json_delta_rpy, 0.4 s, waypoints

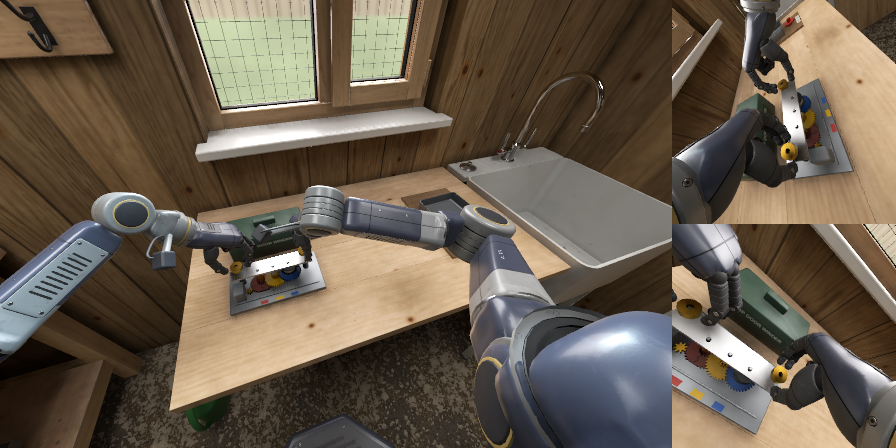R 504 -70 89, 0 0 -100, 100 9 0, 35, tips 14 22 125, 24 72 126, 6 72 125, -10 40 65, -22 39 58. L 506 96 89, 0 0 -100, -28 96 1, 35, tips 15 -22 124, 24 -72 125, 6 -72 125, -10 -39 64, -21 -39 57. Base. Head -18 43. Camera 112 -25 544, 69 -23 -69, -31 -95 0

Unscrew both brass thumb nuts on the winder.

{"right": {"position": {"x": 0.8, "y": 0.9, "z": -1.9}, "rotation": {"roll": -0.3, "pitch": -0.1, "yaw": -32.3}, "grip": 0.13, "thumb": {"thumb_x": 0.1, "thumb_y": 12.3, "thumb_z": 0.0}, "index": {"index_x": 0.0, "index_y": -12.4, "index_z": 0.0}, "middle": {"middle_x": 0.0, "middle_y": -12.0, "middle_z": 0.0}, "ring": {"ring_x": 0.0, "ring_y": -0.3, "ring_z": 1.3}, "little": {"little_x": 0.2, "little_y": 0.2, "little_z": 1.5}}, "left": {"position": {"x": 0.0, "y": -0.7, "z": -2.2}, "rotation": {"roll": -0.1, "pitch": -0.3, "yaw": -36.0}, "grip": 0.15, "thumb": {"thumb_x": 0.2, "thumb_y": -11.1, "thumb_z": 0.0}, "index": {"index_x": 0.0, "index_y": 12.0, "index_z": 0.0}, "middle": {"middle_x": 0.0, "middle_y": 12.1, "middle_z": 0.0}, "ring": {"ring_x": 0.0, "ring_y": -1.0, "ring_z": 2.0}, "little": {"little_x": 0.0, "little_y": 0.0, "little_z": 3.0}}}
